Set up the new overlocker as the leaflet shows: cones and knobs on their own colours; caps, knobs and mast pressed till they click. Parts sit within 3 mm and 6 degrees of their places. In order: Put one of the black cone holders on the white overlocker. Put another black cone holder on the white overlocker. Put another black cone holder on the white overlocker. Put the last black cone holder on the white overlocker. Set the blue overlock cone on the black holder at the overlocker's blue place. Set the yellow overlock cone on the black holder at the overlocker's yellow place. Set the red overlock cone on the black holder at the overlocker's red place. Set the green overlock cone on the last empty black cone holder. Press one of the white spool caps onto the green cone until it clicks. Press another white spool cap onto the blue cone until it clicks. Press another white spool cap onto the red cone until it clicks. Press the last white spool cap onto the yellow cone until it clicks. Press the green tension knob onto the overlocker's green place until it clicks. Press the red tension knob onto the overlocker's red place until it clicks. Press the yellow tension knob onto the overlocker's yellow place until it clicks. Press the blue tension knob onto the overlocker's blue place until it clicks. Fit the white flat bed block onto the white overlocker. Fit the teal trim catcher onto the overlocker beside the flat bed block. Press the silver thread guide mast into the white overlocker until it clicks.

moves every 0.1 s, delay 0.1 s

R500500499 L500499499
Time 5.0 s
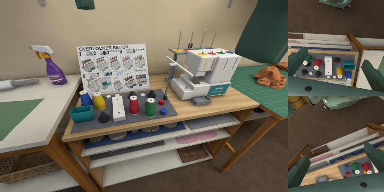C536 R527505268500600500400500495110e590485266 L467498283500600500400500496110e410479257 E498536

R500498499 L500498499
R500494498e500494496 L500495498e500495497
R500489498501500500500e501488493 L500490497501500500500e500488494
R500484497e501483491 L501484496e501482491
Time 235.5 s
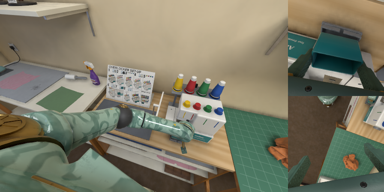C544 R604522257500600500473500596110e613496191 L552663332521589540405508530084e472591314 E530545

L500504500
L500504500
L499502499e501498502
L497500498
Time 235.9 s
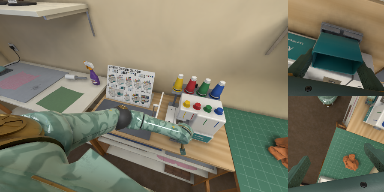C544 R604522257500600500473500596110e613496191 L552665332522588542405509531084e472592313 E530545

L496499499
L496500498
L497501499499500501500
L498503499498500503500
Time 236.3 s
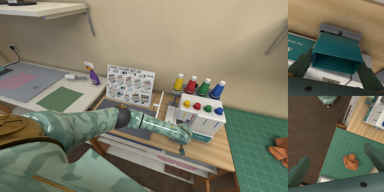C544 R604522257500600500473500596110e613496191 L551664331523588542405510531084e471592314 E530545

L499505500497500504500
L499506501496500505500
L499503502496500506500
L500503502496500506500
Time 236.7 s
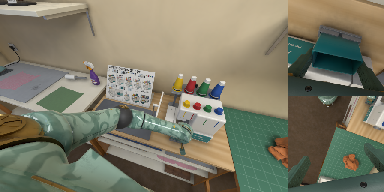C544 R604522257500600500473500596110e613496191 L552666332519590538405507531084e473591313 E530545

L501503502496500506500
L501503502497500505500
L501502502498500503500
L501502501
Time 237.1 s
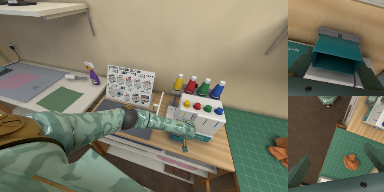C544 R604522257500600500473500596110e613496191 L553668332512594532405502530084e478590311 E530545

hold
hold
hold
L500501501500500500515
hold
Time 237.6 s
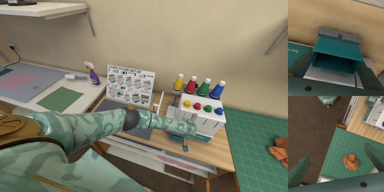C544 R604522257500600500473500596110e613496192 L553668332511594531405501530084e480590311 E530545

L500500500
hold
L499493498
L497482494
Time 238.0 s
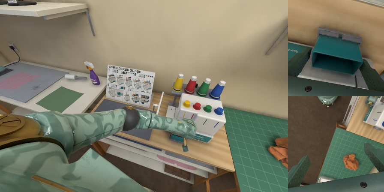C544 R604522257500600500473500596110e613496191 L553668333511594531405501530099e480590311 E530545

L496471490
L496462487e489491515
L495458486e491488515
L495458486e494488513
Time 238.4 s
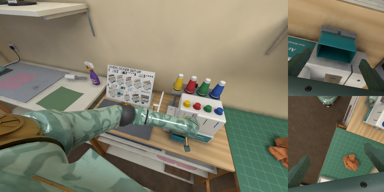C544 R604522257500600500473500596110e613496191 L552657329511594532405501530099e475587316 E530545

L496463487
L497472490
L497483494
L499492498
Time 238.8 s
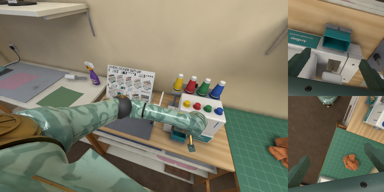C544 R604522257500600500473500596110e613496192 L550641323511594532405501530099e473583320 E530545

hold
L500500499
hold
hold
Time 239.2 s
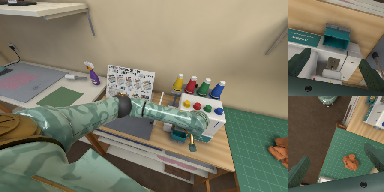C544 R604522257500600500473500596110e613496191 L550639323511594531405501530099e473582321 E530545

hold
hold
L500500499
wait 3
B501498499
B504492496
B509482491
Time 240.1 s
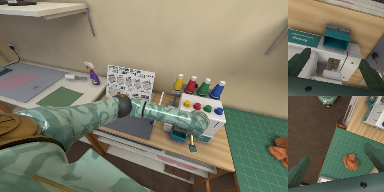C544 R604522257501600500473500596110e613496191 L550639322511594531405501530099e473583321 E530545

B514473487
B518466484
B521459480
L500500500 B523453477
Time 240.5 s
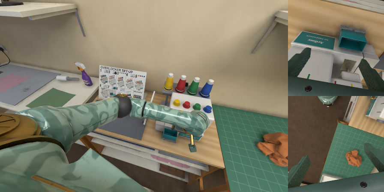C544 R604522257501600500473500596110e613496191 L550639322511594531405501530099e473583321 E530545

B525450476
B526449476
B525449476
B524451476
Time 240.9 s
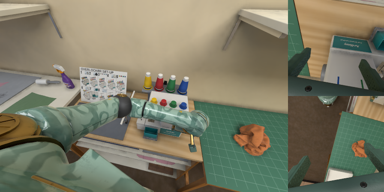C544 R604522257500600500473500596110e613496192 L550639323511594531405501530099e473583321 E530545

B523455478
B520460481
B516468485
B512476489
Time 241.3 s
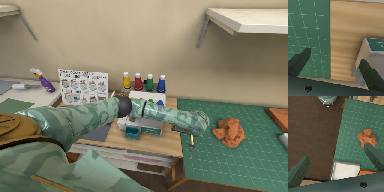C544 R604522257500600500473500596110e612496191 L549639323511594531405501530099e472583321 E530545

B508485493
hold
hold
hold
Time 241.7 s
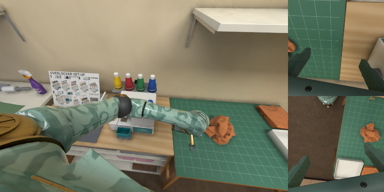C544 R604522257500600500473500596110e612496192 L549639323510594531405500530099e472583321 E530545

hold
hold
L489490503498504501460
L475480506496509502460
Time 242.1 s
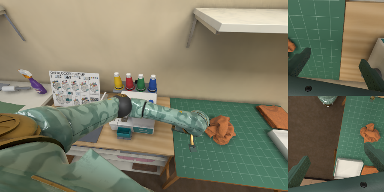C544 R604522257500600500473500596110e613496192 L550639323511594531405501530099e473583321 E530545

L464474509494513502460
L459471510493515503477
L457471511493515504500
L454475511493515505500
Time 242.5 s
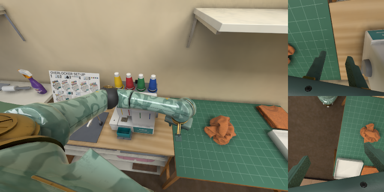C544 R604522257500600500473500596110e613496191 L536629326513597522412501547036e458577329 E530545

L451479512493515506500
L449482513494515506500
L449486513494514506500
L448489513494514506500
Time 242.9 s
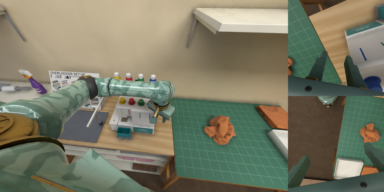C544 R604522257500600500473500596110e613496191 L515619331510599510425500566036e438569334 E530545

L447490514495514506500
L447490514495514506500
L446491514495514507500e462487490
L446491514496515507500e464488488
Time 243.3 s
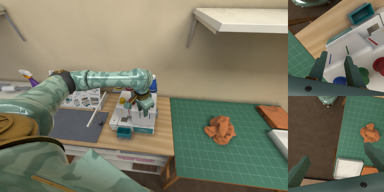C544 R604522257500600500473500596110e613496191 L492615337503600502440501580036e418562332 E530545

L446492514496515507500
L446492515496515508500
L446492515497515508500
L446492515497515508500
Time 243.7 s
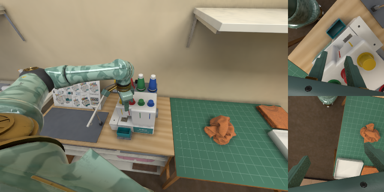C544 R604522257500600500473500596110e613496191 L469611344493600496460500591036e403556326 E530545

L446492515498514508500
L446493516498514507500
L445495516499514507500
L446499515499514508500
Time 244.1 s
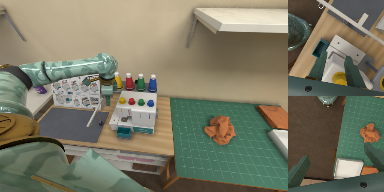C544 R604522257500600500473500596110e613496191 L446608351482598496481500598036e392550319 E530545

L449508515500515508500
L453517514500515508500
L466523510500512507500
L481523506501509505500
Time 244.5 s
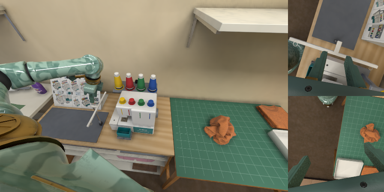C544 R604522257500600500473500596110e613496191 L423611357470596500503500600036e384547312 E530545

L492515502501505503500
hold
hold
hold
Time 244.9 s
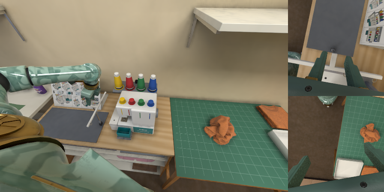C544 R604522257500600500473500596110e613496191 L418618359466594503511500599036e384547311 E530545

hold
hold
L501499501
hold
hold
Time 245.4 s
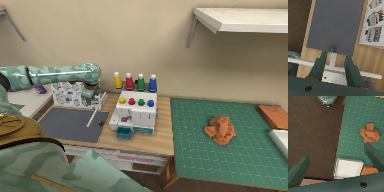C544 R604522257500600500473500596110e613496191 L419618359466594504511500599036e384548311 E530545

hold
L500509499500500498500
L500517499500500497500
L500519499
L500518499500500498500
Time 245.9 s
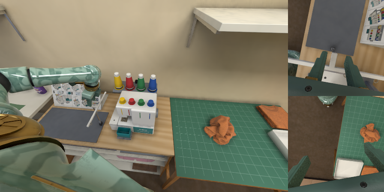C544 R604522257500600500473500596110e613496192 L419622359468595504511500599036e384548311 E530545

L500516499
L500514499
L500508499500500500500
hold
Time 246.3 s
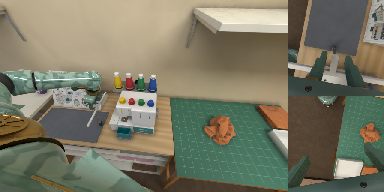C544 R604522257500600500473500596110e613496191 L419629359470595503511500599036e385550312 E530545

hold
hold
L500499500500500500464
hold
hold
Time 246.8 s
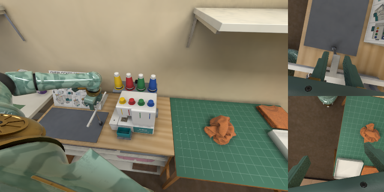C544 R604522257500600500473500596110e613496191 L419630359469595503511500599015e385551312 E530545

hold
L499500500
L497500501500500498500
L496500501
L497500501500499498500
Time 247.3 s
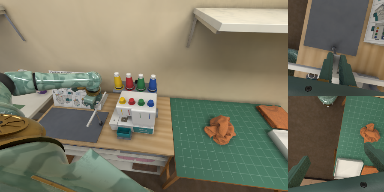C544 R604522257500600500473500596110e613496192 L418630359471596503511500599013e385550312 E530545

hold
L500497500
L500494500
L500490500
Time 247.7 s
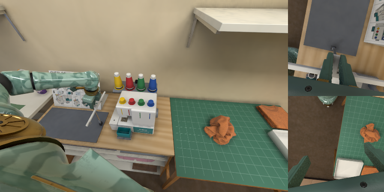C544 R604522257500600500473500596110e613496191 L417629359472596503510500600013e384549311 E530545

L500488500
L500487500
L500487500
L500487500
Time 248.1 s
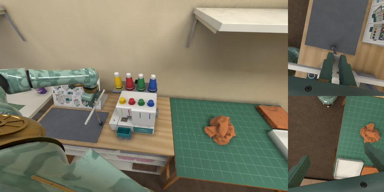C544 R604522257500600500473500596110e613496191 L417624359472596503510500600013e383548310 E530545

L500490500
hold
hold
hold
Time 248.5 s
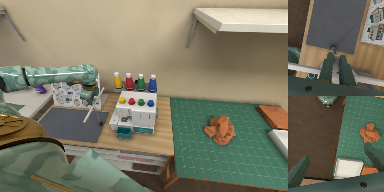C544 R604522257500600500473500596110e613496191 L417621359472596503510500599013e383546310 E530545

L500485501500503500500
L501470504500507500500
L502462511500512499500
L504460519500516500500
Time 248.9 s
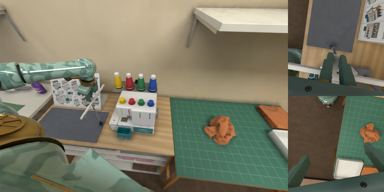C544 R604522257500600500473500596110e613496191 L418612361473596505518500598013e382545309 E530545

L506462528500518500500
L508466533500518500500
L510470535500518500500
L512472536500518500500
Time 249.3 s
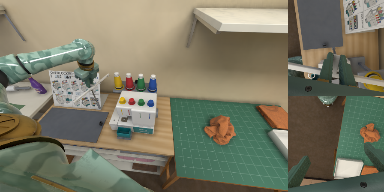C544 R604522257501600500473500596110e613496191 L421596373476596511543500590013e384545312 E530545

L513473535501518500500
L514473534501518501500
L516473533501517501500
L518473533501517500500
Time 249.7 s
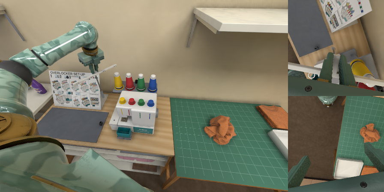C544 R604522257501600500473500596110e613496191 L426584389479596517566501575013e394548321 E530545

L522473532501518500500
L526472532501518500500e535491521
L530471531501518500500e540488521
L534471529502518500500
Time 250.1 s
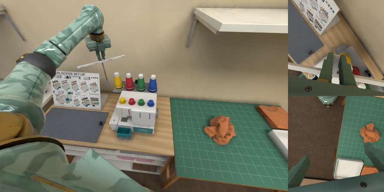C544 R604522257501600500473500596110e613496191 L436572403485596522584501554013e409547331 E530545

L539473525502517500500
L543475520501517500500
L547479513501516500500
L550482506501516500500
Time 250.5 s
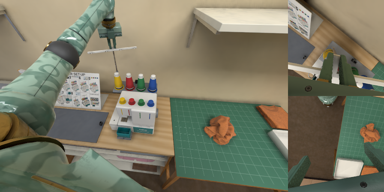C544 R604522257501600500473500596110e613496191 L454561412492597525596500530013e429540338 E530545

L550487500501516500500
L547493496501515500500
L536499495501512500500
L526502495500510500500
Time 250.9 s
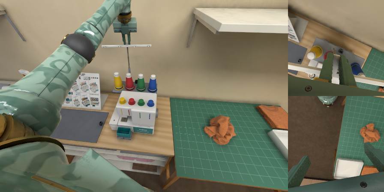C544 R604522257501600500473500596110e613496191 L475557412498596527600500507013e444535340 E530545

L518506496500509499500
L514509497500508499500
L509511497500507500500
L505511498500506500500
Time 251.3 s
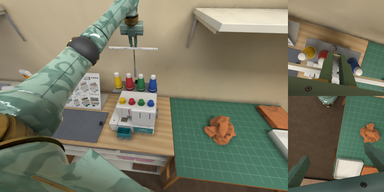C544 R604522257500600500473500596110e613496191 L483560411502596528600500494013e447537340 E530545

L502508499
L500502499500501499500
L500499499500501500500
hold
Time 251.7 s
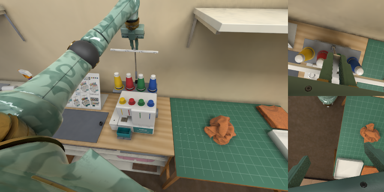C544 R604522257500600500473500596110e613496191 L483563410503596528599500489013e446540340 E530545

hold
L500503497
L500505494500501499500
L500503495
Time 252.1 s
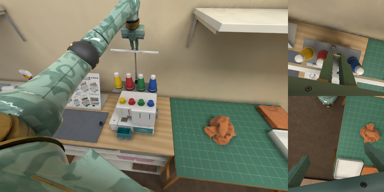C544 R604522257500600500473500596110e613496191 L484564410503596528599500489013e446541340 E530545

hold
hold
hold
L500502500
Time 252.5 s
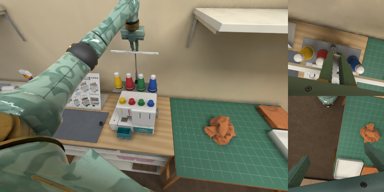C544 R604522257500600500473500596110e613496191 L484564409504596527599499488013e444542340 E530545

L499505500
L499506500
L499504499
L500502499
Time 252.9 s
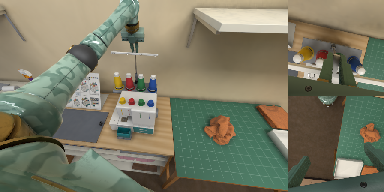C544 R604522257500600500473500596110e613496191 L484567409504596527599499488013e444543340 E530545

hold
hold
hold
L500503499
L500508499
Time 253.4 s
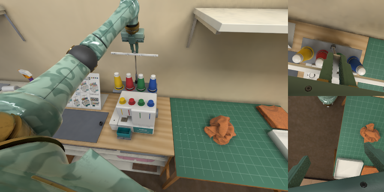C544 R604522257500600500473500596110e613496191 L484567409504596527599499488013e443544340 E530545

L499510500
L499510500
L500509499
L500508499
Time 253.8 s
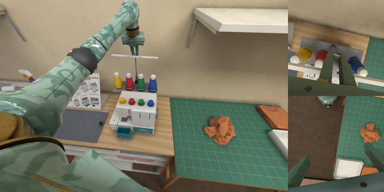C544 R604522257500600500473500596110e613496191 L484571409504596527599499488013e442546340 E530545

L500510499
L500513500
hold
hold
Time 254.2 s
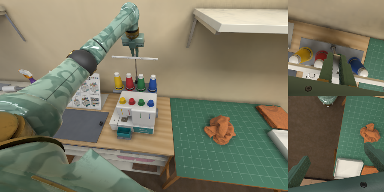C544 R604522257500600500473500596110e613496192 L484572409505596529599499488013e442548340 E530545

L500509501
L500504501
L500500500
L500497500
L500496499
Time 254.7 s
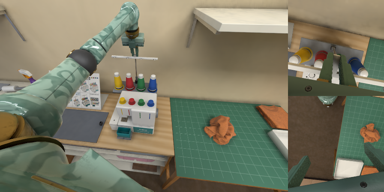C544 R604522257500600500473500596110e613496191 L484572409505596528599499488013e442547339 E530545

hold
hold
L500496499500500500540
L500496499500500500540
L500496499500500500539
